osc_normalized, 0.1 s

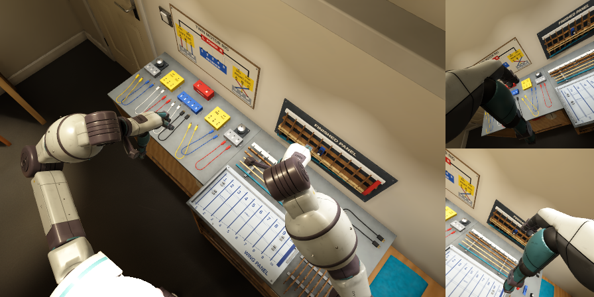R 689 -81 556, 0 0 -100, 100 0 0, 119, tips 21 -14 152, 30 130 154, 6 130 155. L 543 346 500, 0 0 -100, -100 0 0, 119, tips 21 14 152, 30 -130 154, 6 -130 154. Base. Camera 305 -129 1421, 34 26 -90, 60 -80 -1

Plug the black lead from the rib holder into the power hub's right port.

[0.000, 0.000, 0.000, 0.000, 0.000, 0.000, -1.00, 0.000, 0.000, 0.000, 0.000, 0.000, 0.000, 0.000, 0.000, 0.000, 0.000, 0.000, 0.000, 0.000, 0.000, 0.000, -1.00, 0.000, 0.000, 0.000, 0.000, 0.000, 0.000, 0.000, 0.000, 0.000, 0.066, -0.105, -0.023]
